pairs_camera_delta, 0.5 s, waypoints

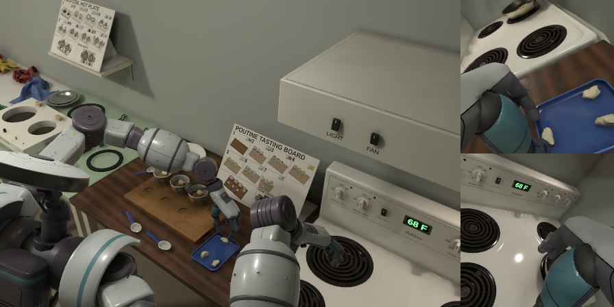R 207 293 1172, 1 82 57, 97 -15 20, 119, tips 21 -14 152, 30 130 154, 6 130 155. L -19 293 1642, -5 86 50, -82 -33 47, 19, tips 21 -30 153, 22 -86 154, 9 -54 93. Camera 1248, -1 -81 -58

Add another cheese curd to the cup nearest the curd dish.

R: position x=+0 y=+0 z=+0 thumb thumb_x=+0 thumb_y=+0 thumb_z=+0 | L: position x=-1 y=+25 z=+17 rotation rx=+0.0 ry=+1.0 rz=+0.7 grip=+5 thumb thumb_x=+0 thumb_y=+3 thumb_z=+0 index index_x=+0 index_y=-3 index_z=+0 middle middle_x=+0 middle_y=+0 middle_z=+0
